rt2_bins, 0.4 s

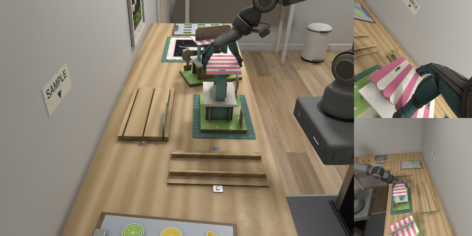R 469 2 998, 2 -1 -100, 100 0 2, 81, tips 13 -17 99, 17 91 103, 4 87 105. Base. Camera 609 879 1385, 0 -84 -55, -100 1 -1

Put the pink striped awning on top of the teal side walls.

0 128 128 117 128 128 128 8 128 128 128 128 128 128 128 128 128 128 128 128
